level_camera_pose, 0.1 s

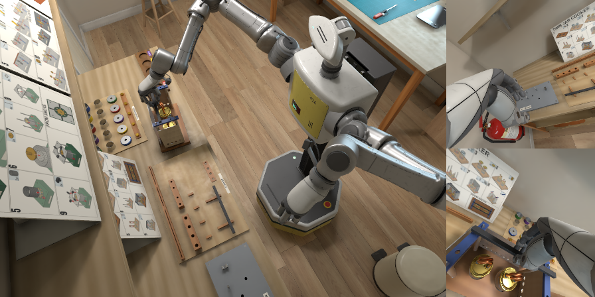R -405 994 866, 4 100 -1, -96 3 -29, 7, tips 16 37 135, 25 60 136, 7 61 135, -12 47 60. L 130 806 273, 0 100 0, 76 0 65, 35, tips 14 -25 134, 26 -77 136, 7 -77 135, -11 -43 71. Base. Camera 2061, -7 85 52, 100 8 0
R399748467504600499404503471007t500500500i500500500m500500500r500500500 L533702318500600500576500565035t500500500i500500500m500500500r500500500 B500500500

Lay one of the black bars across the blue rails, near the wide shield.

R399749466504600499404503471000t500518494i498488495m499494498r500499500 Lt499500500i500501500
